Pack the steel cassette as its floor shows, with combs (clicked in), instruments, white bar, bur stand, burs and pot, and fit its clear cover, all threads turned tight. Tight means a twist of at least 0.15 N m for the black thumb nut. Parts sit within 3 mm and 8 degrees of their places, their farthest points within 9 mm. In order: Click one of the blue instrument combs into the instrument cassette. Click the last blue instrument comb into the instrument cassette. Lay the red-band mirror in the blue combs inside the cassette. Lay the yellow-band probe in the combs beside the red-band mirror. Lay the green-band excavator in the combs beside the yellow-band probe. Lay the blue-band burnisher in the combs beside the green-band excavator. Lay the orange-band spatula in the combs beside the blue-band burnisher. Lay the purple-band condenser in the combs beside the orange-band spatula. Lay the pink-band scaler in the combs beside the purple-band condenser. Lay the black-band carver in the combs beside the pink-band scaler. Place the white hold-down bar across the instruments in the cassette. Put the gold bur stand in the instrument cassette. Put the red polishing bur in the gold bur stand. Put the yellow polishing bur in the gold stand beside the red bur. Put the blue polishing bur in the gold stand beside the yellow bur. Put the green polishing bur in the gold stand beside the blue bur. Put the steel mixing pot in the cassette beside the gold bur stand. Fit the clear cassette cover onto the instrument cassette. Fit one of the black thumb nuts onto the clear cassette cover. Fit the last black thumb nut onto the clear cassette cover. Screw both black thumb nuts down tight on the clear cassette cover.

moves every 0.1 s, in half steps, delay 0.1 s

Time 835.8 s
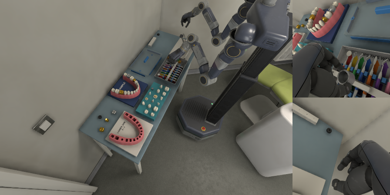C558 R595713584500600500419500558009t514529625i516564626m506544574r490541566l479539559e658708524 L560726478500600500594500533014t515473625i515433625m507456565r490458557l478459552e611710421

L575510553e485494532
L562510545e514498534
L560512542502498499500e534500535
L564528544e527498530
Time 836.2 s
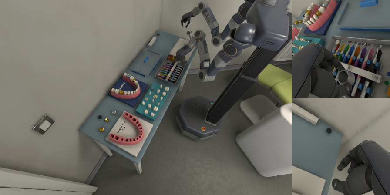C558 R595714584500600500419500558009t514529625i516564626m506544574r490541566l479539559e658708524 L575728490500600500594500534014t515473625i515433625m507456565r490458557l478459552e611709428

L566544545
L552554535
L535556523
L517544510
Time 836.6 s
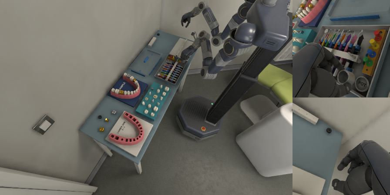C558 R595714584500600500419500558009t514529625i516564626m506544574r490541566l479539559e658708524 L588738499500600500594500535014t515473625i515433625m507456565r490458557l478459552e615709433

L507526503
L503512498
hold
hold
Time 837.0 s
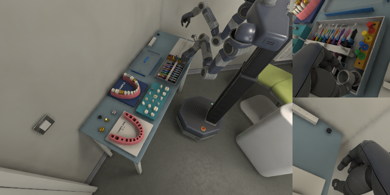C558 R595714584500600500419500558009t514529625i516564626m506544574r490541566l479539559e658708524 L589744500500600500594500535014t515473625i515433625m507456565r490458557l478459552e615709433

hold
hold
hold
L499500496
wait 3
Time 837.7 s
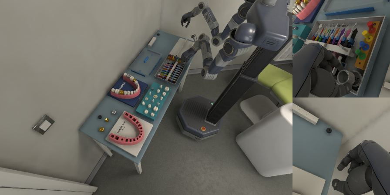C558 R595714584500600500419500558009t514529625i516564626m506544574r490541566l479539559e658708524 L589744500500600500594500535014t515473625i515433625m507456565r490458557l478459552e615709432

L498502501
L498508504
L497512502
L497514502500502500500
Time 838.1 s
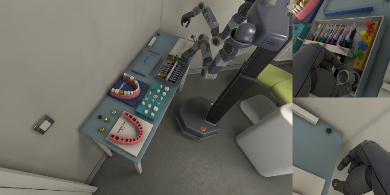C558 R595714584500600500419500558009t514529625i516564626m506544574r490541566l479539559e658708524 L589745500500600500594500535014t515473625i515433625m507456565r490458557l478459552e615709433

L497514499
L501512497t500495498i500505499
L501506497t500498500i500501500
L499504496t500501500i500499500
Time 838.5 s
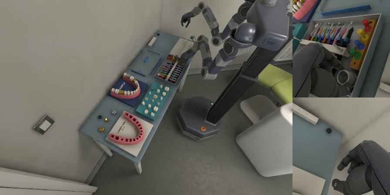C558 R595713584500600500419500558009t514529625i516564626m506544574r490541566l479539559e658708524 L588748501500600500594500534014t515474624i515433625m507456565r490458557l478459552e615709432

Lt500502500i500498500
Lt500503500i500497500
hold
Lt500501500
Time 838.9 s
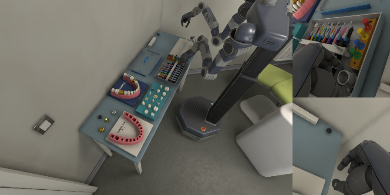C558 R595714584500600500419500558009t514529625i516564626m506544574r490541566l479539559e658708524 L588748501500600500594500534018t515477625i515431626m507456565r490458557l478459552e615709432

Lm500500502r500500502l500500502
hold
hold
Lr500501501l501501500
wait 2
L499484498
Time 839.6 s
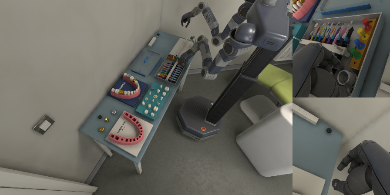C558 R595714584500600500419500558009t514529625i516564626m506544574r490541566l479539559e658708524 L588748501500600500594500534019t515477624i515430626m507456567r490459560l478460554e615709432

L499464498
L501440497m500501502r500500501l500500502
L502426499m500501505r500500502
L502434499m500500506r500500504e518496524
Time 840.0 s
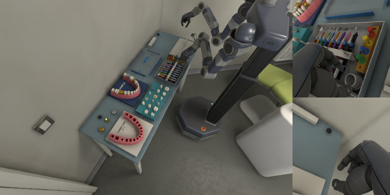C558 R595714584500600500419500558009t514529625i516564626m506544574r490541566l479539559e658708524 L588739501500600500594500534019t515477625i515430626m507457568r490459560l478460555e615709434

L501456497m500500502r500501504l500500502e540498519
L502478496m500500502e528498510
Lm500500502r500500502l500500502
hold
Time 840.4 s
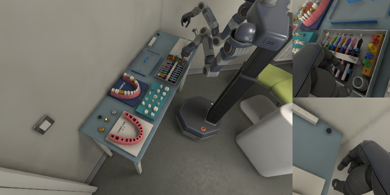C558 R595713584500600500419500558009t514529625i516564626m506544574r490541566l479539559e658708524 L588730501500600500594500534019t515477625i515430626m507457572r490460565l478460557e620708437

L499500498r500500501
Ll501500501
hold
Li500498500m499500501
Lt499508502i501490502m499499512
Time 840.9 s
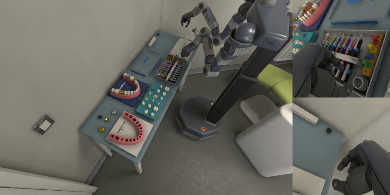C558 R595714584500600500419500558009t514529625i516564626m506544574r490541566l479539559e658708524 L588731501500600500594500534019t515477625i515429626m507457574r490460566l479460559e620708437

Lt499521502i502478502m498487534l500501500
Lt500529499i505474500m498458547
Lt501526496i507478497m500446537l500501501
Li506486497m502452516
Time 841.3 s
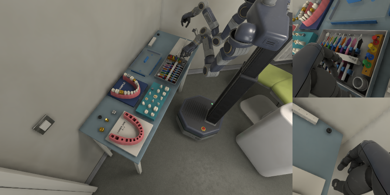C558 R595714584500600500419500558009t514529625i516564626m506544574r490541566l479539559e658708524 L588731501500600500594500534068t515501626i519404627m504432618r490460566l478461559e620708437

Lm502473502
hold
hold
hold
